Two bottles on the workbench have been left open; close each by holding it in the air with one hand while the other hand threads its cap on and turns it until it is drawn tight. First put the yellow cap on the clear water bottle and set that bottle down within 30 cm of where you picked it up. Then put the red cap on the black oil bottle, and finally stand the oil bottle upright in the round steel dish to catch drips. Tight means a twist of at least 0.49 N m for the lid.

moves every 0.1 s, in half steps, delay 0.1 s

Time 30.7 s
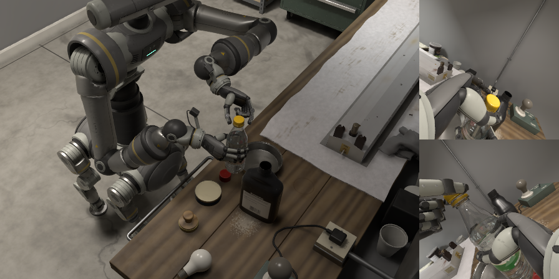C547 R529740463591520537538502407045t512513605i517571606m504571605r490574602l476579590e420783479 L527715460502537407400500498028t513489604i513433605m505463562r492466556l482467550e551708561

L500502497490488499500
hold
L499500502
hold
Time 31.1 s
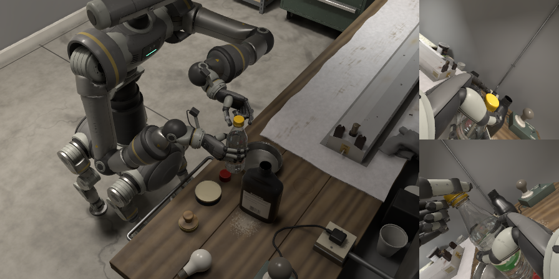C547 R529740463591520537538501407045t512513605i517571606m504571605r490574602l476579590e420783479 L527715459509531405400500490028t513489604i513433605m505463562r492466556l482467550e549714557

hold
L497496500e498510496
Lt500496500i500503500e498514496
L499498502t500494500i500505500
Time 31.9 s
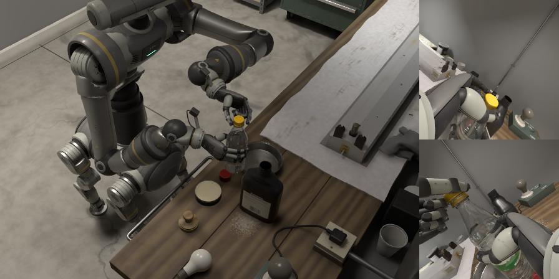C547 R529740463591520537538501407045t512513605i518571606m504571605r490574602l476579590e420783479 L526715459509531405400500490019t513483604i513438605m505464562r492466556l482467550e549716556

Lt500496500i500505500
Lt500496500i500505500
Lt500501500i500503500
Lt501488497i502512496m500500499r500500499l500500499
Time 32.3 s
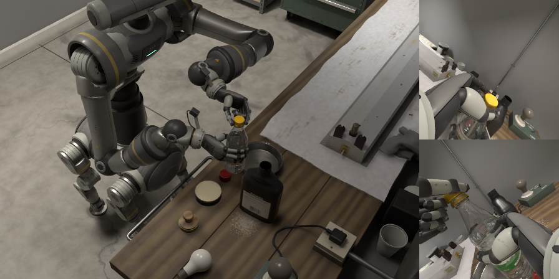C547 R529740463591520537538502407045t512513605i518571606m504571605r490574602l476579590e420783479 L526715459509531405400500490015t513480605i513442606m505464562r492466556l482467550e549716556

Lt503474491i504525490m500500497r500500497l501500498
Lt504463483i506533482
Rt504529494i500487500m499494499 L498500499500506500500m500500497l501500498e503512508
L500500497500522500500i504532483m500500498r500500498l501500498e508536528
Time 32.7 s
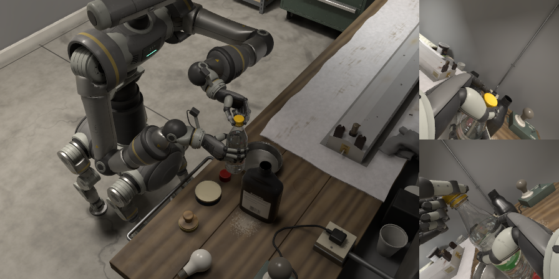C547 R529740463591520537538501407045t511513605i518571606m504571605r490574602l476580590e420783479 L526715459509531405400500491010t514477604i515447604m505463559r492466553l482467549e549716556

L503500497500534500500i505531484m500500498r500500498e510550543
L503500497500538500500i505530484m500500498r500500498l500500498
L501500498498538499500m500500498r500500498l500500498
L500498500498538499500
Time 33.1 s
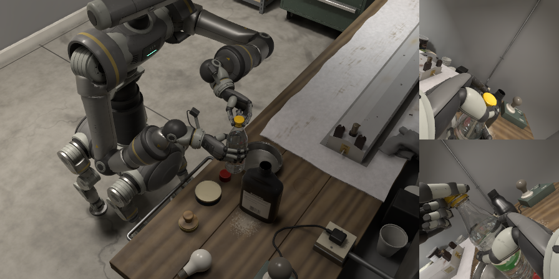C547 R529740463591520537537501407046t512513605i517572606m503571605r490574602l476579590e420783479 L526715458486531406401500515009t514476604i514448604m505462555r492466551l483467546e551724564

L502500501500538500500t503467484m500500498r500500498l500500498
L502500501502540501500
L500500500502540501500
L500498500500538500500m500501500r500499499l500499499e512474535
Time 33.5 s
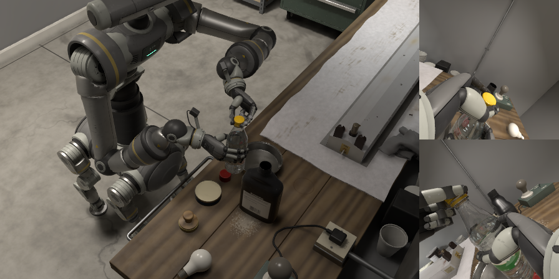C547 R529740463591520537537501407046t512513605i517572606m503571605r490574602l476579590e420783479 L525716458460531414409500542008t514475603i514449604m505461553r492466549l482467544e554723574

L502500501500538500500
L502500501500540500500
L502498501500536500500
L502498501500528500500t502468484r499499499l500499499
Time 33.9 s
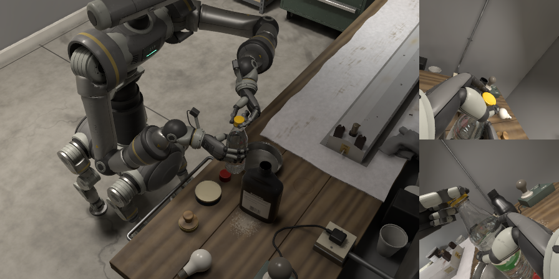C547 R529740463591520537537501407046t512513605i517572606m503571605r490574602l476579590e420783479 L525716458438531428425500566007t515475603i514449604m505461552r492466548l482466544e556717579

L497500500502524501500e502424504
L494500500502524501500e494392498
L500496497500518500500e495450493
L504496498498512499500e501556496
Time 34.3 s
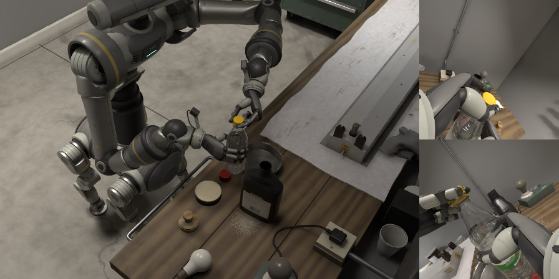C547 R529740462591520536537501407046t513513605i517572606m503571605r490574602l476579590e420783479 L524715459426531440437500578007t515475603i514449604m505461551r491465547l482465543e556701580

L503502503500514500500e504594495
L503500505500516500500
L497496503500518500500
L495496503500520500500t499469484r500499499
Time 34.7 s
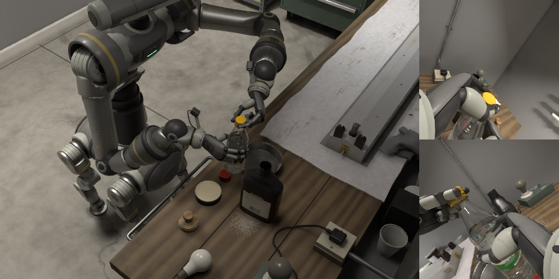C547 R529740462591520536537501407046t513513605i518572606m503571605r490574602l476579590e421783479 L525716459421531447445500583006t516475603i514449604m505462550r491465547l482465543e556712579

L499500502500528500500
L501500498500536500500
L500500500500540500500
L499498502500540500500
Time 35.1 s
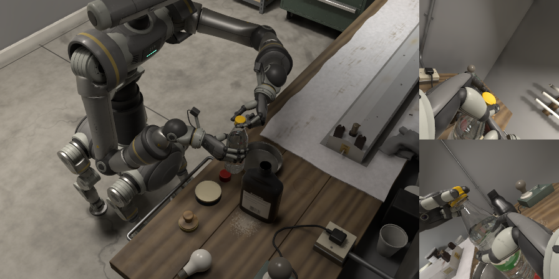C547 R529740462591520536536501407046t514513605i518572606m503571605r490574602l476579590e421783479 L525716459411531465463500593006t516474603i514449604m505462549r491464547l482465543e554722574

L499498502498540499500
L497498500498536499500
Rt501529493m501494499r500498500l501501500 L497498500500524500500
hold
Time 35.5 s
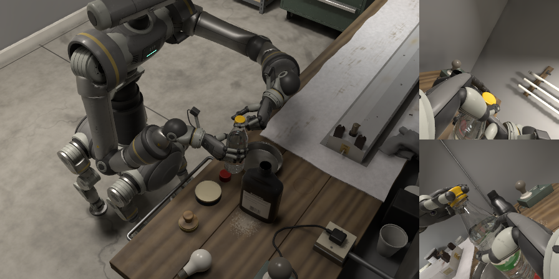C547 R529740462591520535536501407046t514513605i518572606m503571605r490574602l476579590e421783479 L524715460406531488487501599006t516475603i514449604m505462549r491464547l482465543e550726563

L500498503
Rr500496500l500502499
L500500500500506500500
Rt501528493l499500500 L500498500500514500500
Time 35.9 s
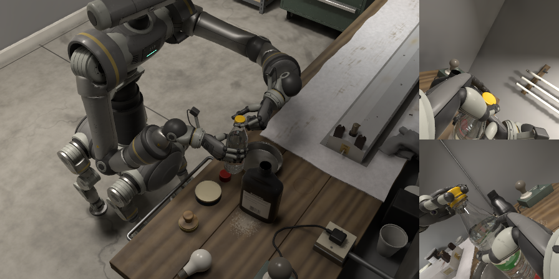C547 R529740462591520535536501407046t513513605i518573606m504571605r489574602l477581589e421783479 L524715460405531489489501599007t516475603i514449604m505462549r491464547l482465543e550726562

Rm500494499l500501500 L497498500501524498500t498469484
L498498499501528498500
L497498500500526500500
Rl500498501 L499498502500516500500
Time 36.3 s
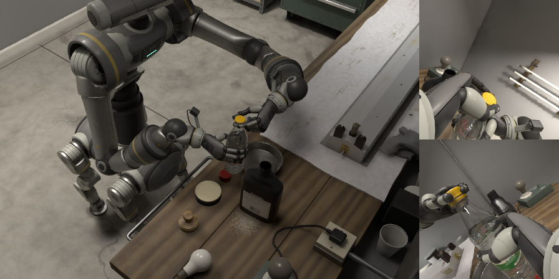C547 R529740462591520535536501407046t513514605i518573606m504571605r489574602l477582589e421783479 L524715460405531503504500600006t516475603i514450604m505462549r491464547l482465543e547725556

hold
hold
hold
Lt497468484
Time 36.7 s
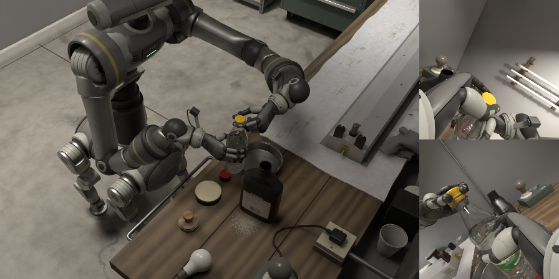C547 R529740462591520536536501407046t513514605i518573606m504571605r489574602l477581589e421783479 L524715460405531507507501600006t516475603i514450604m505462548r491464547l482465543e546724553

Lt498478491i503519491m500500502
Lt499495499i501505499m500500501
Lt500501500i500499500
Lm500500501
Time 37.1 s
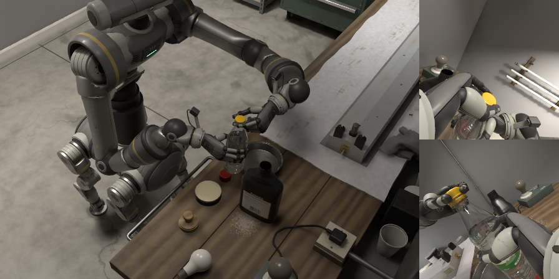C547 R529740463591520536536501407046t512514605i518573606m504571605r489574602l477581589e421783479 L524715460405531507507500600008t516477604i514449604m505462548r491464547l482465543e546724553

Lt500500499i500499500
hold
Lt500503499i500496500m500501502r500500501l500500501
Lt498508500i499490500m500501506r500501503l500501503
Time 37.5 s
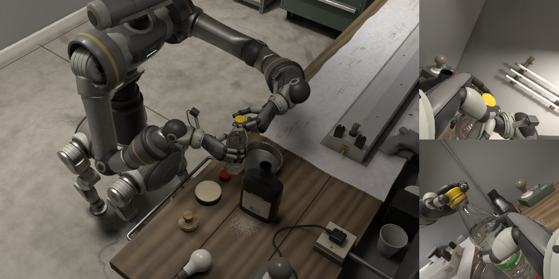C547 R529740463591520537537502407045t512514605i518573606m504571605r489574602l477581589e420783479 L524715460405531508508500600011t516478604i514447604m505462549r491464547l482465543e546723552

Lt497512501i499485501m500501511l500501502
Lt497509501m500501508r500501505l501502504
Rt504527494i500485500r501496499 Li499494501m500499510r500501503l500500503
Lt499501500m500499508l500500503
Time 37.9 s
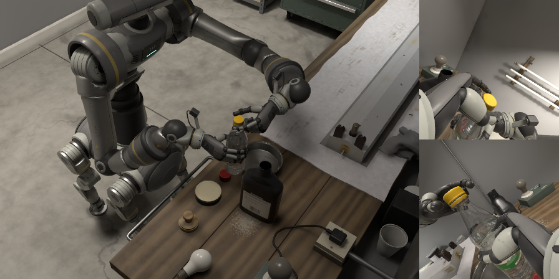C547 R529740462591520537537502407045t511514605i518573606m504571605r489574602l476581589e420783479 L524715460405531508509500600028t513489604i513433605m505464558r491465551l482467546e546723552

L500500500500496500500m500498507r500500502l500500502
L504498501500482500500m500498505
L506498502500468500500r500500502
L503498505500462500500r500500502l501500501
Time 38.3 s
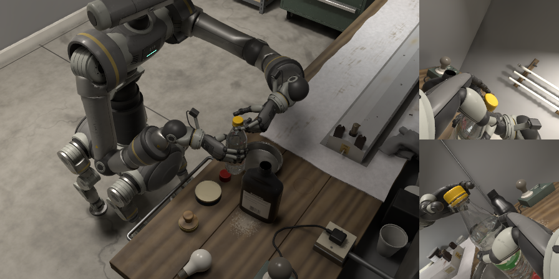C547 R529740462591519537537502407045t512514605i518573606m504571605r490574602l477581589e420783479 L525715460405531499499500600029t513489604i512432606m505463565r491466554l482467549e547724555

L499500504500460500500m500499502
L500502503500460500500
Rt505527494m499494499r500496500 L500500503500462500500m500500501e519484557
L497500503500462500500m500501500
